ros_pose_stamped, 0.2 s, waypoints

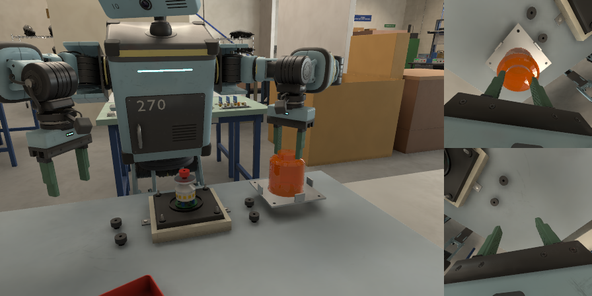R 487 -247 145, 0 0 -100, 81 -59 0, 70. L 458 275 147, 0 0 -100, -85 -53 0, 52. Base. Camera 1122 -93 404, -91 26 -31, 28 96 -1
right_pose: {position: {x: 0.4875, y: -0.2473, z: 0.1450}, orientation: {x: 0.892, y: 0.453, z: 0.000, w: 0.001}}
right_gripper: {position: 0.0705}
left_pose: {position: {x: 0.4578, y: 0.2753, z: 0.1469}, orientation: {x: 0.874, y: -0.485, z: 0.000, w: 0.001}}
left_gripper: {position: 0.0522}
base: {forward: 0.0000, left: 0.0000, turn_left: 0.000}

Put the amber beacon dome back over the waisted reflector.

right_pose: {position: {x: 0.4874, y: -0.2480, z: 0.1446}, orientation: {x: 0.891, y: 0.454, z: 0.000, w: 0.001}}
left_pose: {position: {x: 0.4567, y: 0.2322, z: 0.1838}, orientation: {x: 0.872, y: -0.489, z: 0.000, w: 0.001}}
left_gripper: {position: 0.0422}
base: {forward: -0.0001, left: 0.0000, turn_left: 0.000}
